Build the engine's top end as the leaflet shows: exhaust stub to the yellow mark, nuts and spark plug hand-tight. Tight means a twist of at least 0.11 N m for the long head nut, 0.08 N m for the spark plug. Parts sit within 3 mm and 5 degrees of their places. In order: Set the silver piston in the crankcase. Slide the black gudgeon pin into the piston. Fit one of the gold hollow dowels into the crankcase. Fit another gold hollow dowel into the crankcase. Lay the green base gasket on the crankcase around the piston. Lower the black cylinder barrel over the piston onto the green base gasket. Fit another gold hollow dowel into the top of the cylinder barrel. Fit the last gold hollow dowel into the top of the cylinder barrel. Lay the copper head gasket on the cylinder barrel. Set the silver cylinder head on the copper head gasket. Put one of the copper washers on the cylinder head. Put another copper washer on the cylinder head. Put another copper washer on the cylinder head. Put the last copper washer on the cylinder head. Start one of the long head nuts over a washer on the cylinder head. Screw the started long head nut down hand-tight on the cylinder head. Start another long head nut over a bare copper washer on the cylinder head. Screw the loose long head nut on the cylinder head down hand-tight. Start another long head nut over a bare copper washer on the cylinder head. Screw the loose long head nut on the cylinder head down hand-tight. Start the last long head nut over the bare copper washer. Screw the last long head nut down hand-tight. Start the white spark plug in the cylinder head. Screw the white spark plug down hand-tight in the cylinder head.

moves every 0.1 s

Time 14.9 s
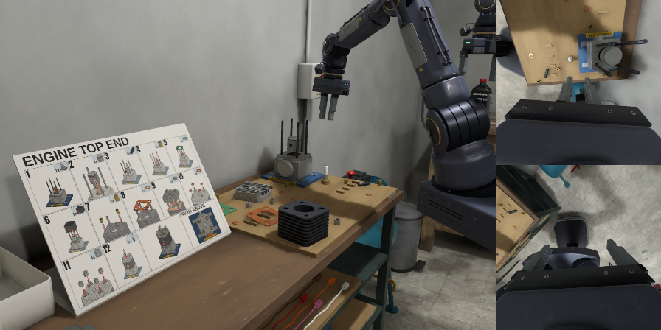C515 R684522586500600500595500530110e748460540 L569556588488599494430496572022e601465524

L536541488496509505500
L534540488496508505500
L535540488495508505500
L534540488495508504500
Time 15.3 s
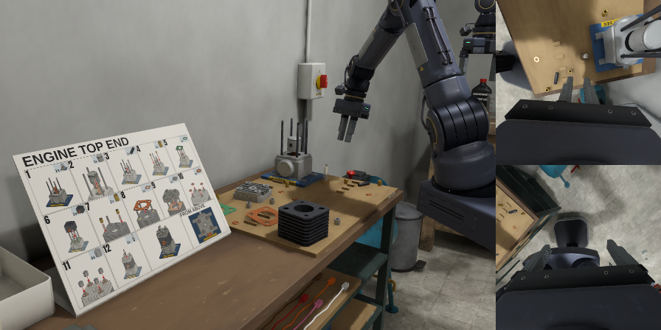C515 R684522586500600500595500530110e748460540 L583573584480597490440496580020e607466530

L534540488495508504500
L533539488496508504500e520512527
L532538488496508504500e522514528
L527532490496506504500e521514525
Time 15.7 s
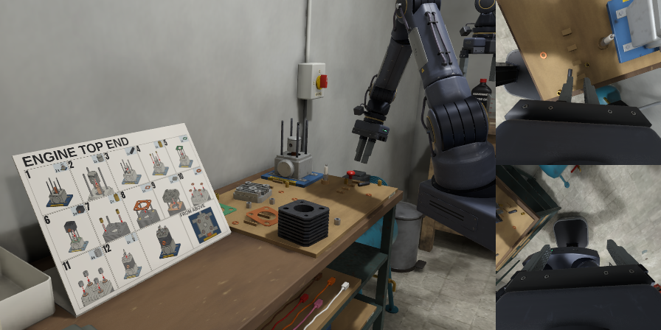C515 R684522586500600500595500530110e748460540 L597589579472595486450498587020e615470541

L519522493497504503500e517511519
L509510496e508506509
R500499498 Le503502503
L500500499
